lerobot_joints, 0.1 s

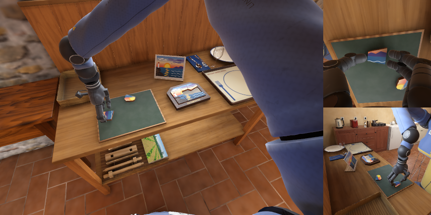R joints 114 -9 -120 97 -53 19 -170, 633 257 45, 0 0 -100, 99 12 0, 53, tips 0 -38 162, 15 37 164, -15 37 164. Torso joints 584. Camera 135 -5 627, 66 -4 -75, -5 -100 0
{"j1.pos": 114.2, "j2.pos": -9.1, "j3.pos": -120.2, "j4.pos": 97.4, "j5.pos": -53.2, "j6.pos": 19.4, "j7.pos": -170.3, "grip.pos": 35, "thumb_x.pos": 0.0, "thumb_y.pos": -38.1, "thumb_z.pos": 162.0, "index_x.pos": 15.2, "index_y.pos": 37.2, "index_z.pos": 164.3, "middle_x.pos": -15.2, "middle_y.pos": 37.4, "middle_z.pos": 164.2, "t1.pos": 583.8}

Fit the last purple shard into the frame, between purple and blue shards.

{"j1.pos": 113.9, "j2.pos": -9.1, "j3.pos": -120.5, "j4.pos": 97.2, "j5.pos": -53.1, "j6.pos": 19.2, "j7.pos": -170.4, "grip.pos": 35, "thumb_x.pos": 0.0, "thumb_y.pos": -38.1, "thumb_z.pos": 162.0, "index_x.pos": 15.2, "index_y.pos": 37.1, "index_z.pos": 164.4, "middle_x.pos": -15.2, "middle_y.pos": 37.7, "middle_z.pos": 164.3, "t1.pos": 583.8}
